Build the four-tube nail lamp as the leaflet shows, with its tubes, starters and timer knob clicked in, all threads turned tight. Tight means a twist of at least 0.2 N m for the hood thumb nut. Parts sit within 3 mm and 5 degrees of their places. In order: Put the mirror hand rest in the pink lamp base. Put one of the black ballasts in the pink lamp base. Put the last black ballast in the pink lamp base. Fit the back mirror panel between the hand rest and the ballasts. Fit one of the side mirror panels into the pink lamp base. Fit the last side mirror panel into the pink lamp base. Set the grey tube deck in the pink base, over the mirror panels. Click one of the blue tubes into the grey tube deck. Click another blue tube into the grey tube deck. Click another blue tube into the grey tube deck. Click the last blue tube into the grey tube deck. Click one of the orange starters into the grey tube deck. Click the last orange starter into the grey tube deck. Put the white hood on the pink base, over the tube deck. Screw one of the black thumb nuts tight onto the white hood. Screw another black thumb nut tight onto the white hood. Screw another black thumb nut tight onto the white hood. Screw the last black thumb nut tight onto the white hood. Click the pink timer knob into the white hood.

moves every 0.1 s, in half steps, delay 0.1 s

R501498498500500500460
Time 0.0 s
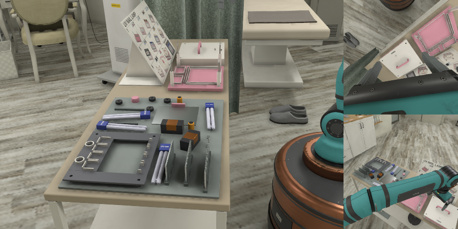C529 R556588643500600500447500415110

R498494491500498500460
R491488481500494500460
R480486455500484500500
R463488425500472500500
R447492393500458500500
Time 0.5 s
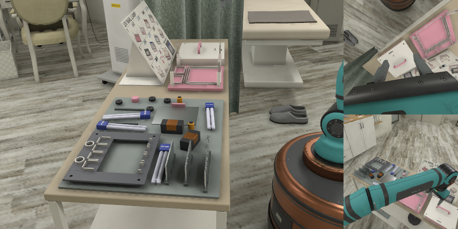C529 R554587638500600500452500412067

R433494370500446500500
R426498358499434502500
R426500354499426502500
R426506352498422501500
R426512352498418501500
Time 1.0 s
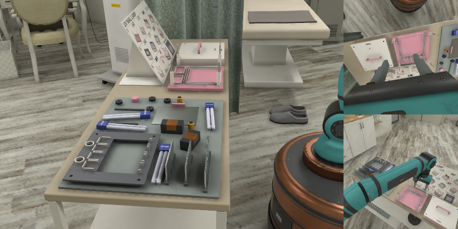C529 R538587609500600501498501400067

R426522354498416501500
R427528356498414501500
R428538359498414501500
R428548361498416499500
R432558362498418499500
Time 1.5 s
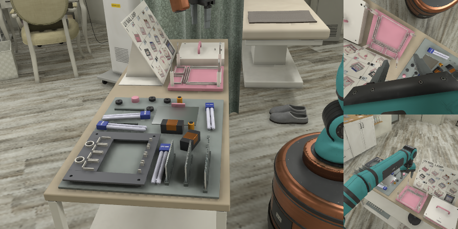C529 R521593576500600501560501420067

R432566366498420501500
R437580374498424501500
R439592380498430501500
R446604393498440501500
R452612405498452501500
